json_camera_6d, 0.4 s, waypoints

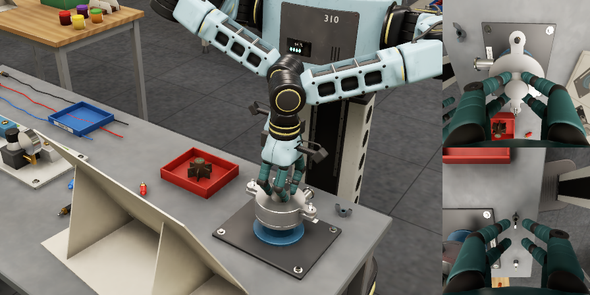R 141 30 1231, 2 85 52, 60 -43 67, 17, tips 18 -17 131, 19 17 131, -19 16 131, -19 -16 131. L 123 87 1074, 1 85 52, -60 43 -68, 13, tips 19 15 129, 19 -14 130, -19 -14 129, -19 14 129. Base. Camera 756, -1 -85 -52
{"right": {"position": [0.141, 0.030, 1.231], "rotation": [-0.798, -0.304, 0.520, 0.602, -0.428, 0.674], "gripper": 0.017, "thumb": [0.018, -0.017, 0.131], "index": [0.019, 0.017, 0.131], "middle": [-0.019, 0.016, 0.131], "ring": [-0.019, -0.016, 0.131]}, "left": {"position": [0.123, 0.087, 1.074], "rotation": [0.802, 0.304, -0.515, -0.597, 0.425, -0.680], "gripper": 0.013, "thumb": [0.019, 0.015, 0.129], "index": [0.019, -0.014, 0.130], "middle": [-0.019, -0.014, 0.129], "ring": [-0.019, 0.014, 0.129]}, "base": [0.000, 0.000, 0.000]}

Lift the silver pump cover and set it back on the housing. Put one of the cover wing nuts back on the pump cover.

{"right": {"position": [0.141, 0.030, 1.230], "rotation": [-0.799, -0.302, 0.520, 0.601, -0.428, 0.675], "gripper": 0.018, "thumb": [0.018, -0.017, 0.131], "index": [0.019, 0.017, 0.131], "middle": [-0.019, 0.017, 0.131], "ring": [-0.019, -0.017, 0.131]}, "left": {"position": [0.123, 0.089, 1.075], "rotation": [0.802, 0.305, -0.514, -0.597, 0.426, -0.679], "gripper": 0.020, "thumb": [0.019, 0.019, 0.129], "index": [0.019, -0.019, 0.130], "middle": [-0.019, -0.019, 0.129], "ring": [-0.019, 0.019, 0.129]}, "base": [0.000, 0.000, 0.000]}
